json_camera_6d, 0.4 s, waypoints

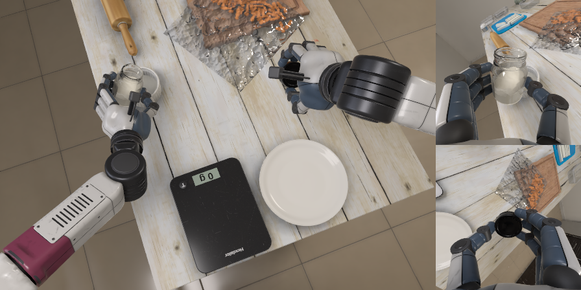R 141 -130 681, -23 -26 94, 9 -97 -24, 43, tips 0 -31 144, 23 20 146, 0 30 146, -23 19 146. L -198 -120 800, -16 -75 64, 90 16 41, 52, tips 0 35 144, 23 -35 146, 0 -34 146, -23 -33 146. Camera 830, -1 -32 -95
{"right": {"position": [0.141, -0.130, 0.681], "rotation": [-0.970, -0.026, -0.242, 0.087, -0.966, -0.243], "gripper": 0.043, "thumb": [0.000, -0.031, 0.144], "index": [0.023, 0.020, 0.146], "middle": [0.000, 0.030, 0.146], "ring": [-0.023, 0.019, 0.146]}, "left": {"position": [-0.198, -0.120, 0.800], "rotation": [0.411, -0.643, -0.646, 0.898, 0.162, 0.409], "gripper": 0.052, "thumb": [0.000, 0.035, 0.144], "index": [0.023, -0.035, 0.146], "middle": [0.000, -0.034, 0.146], "ring": [-0.023, -0.033, 0.146]}}

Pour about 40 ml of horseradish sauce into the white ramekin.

{"right": {"position": [0.142, -0.130, 0.680], "rotation": [-0.970, -0.027, -0.241, 0.087, -0.966, -0.244], "gripper": 0.029, "thumb": [0.000, 0.000, 0.133], "index": [0.023, 0.003, 0.140], "middle": [0.000, 0.009, 0.140], "ring": [-0.023, 0.003, 0.140]}, "left": {"position": [-0.138, -0.114, 0.787], "rotation": [0.234, -0.536, -0.811, 0.972, 0.140, 0.188], "gripper": 0.037, "thumb": [0.000, 0.002, 0.133], "index": [0.023, -0.017, 0.143], "middle": [0.000, -0.016, 0.142], "ring": [-0.023, -0.014, 0.142]}}
